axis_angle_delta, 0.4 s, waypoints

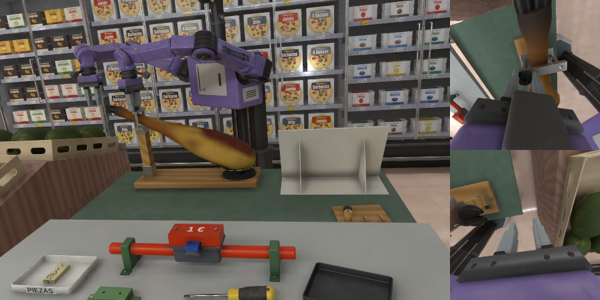R 569 -302 1173, 0 1 -100, 58 -82 0, 33. L 500 -78 1151, -1 0 -100, -98 -19 1, 26. Base. Camera 1244 1258 1383, -65 -70 -29, -71 70 -9

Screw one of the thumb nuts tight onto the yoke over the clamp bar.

right position: -0.1 0.1 0.0; rotation: -0.93 0.08 -0.36 0.2
left position: 0.0 0.0 0.0; rotation: -0.01 -0.01 -1.00 57.4; gripper: 1.7
base: 0.0 0.0 0.0
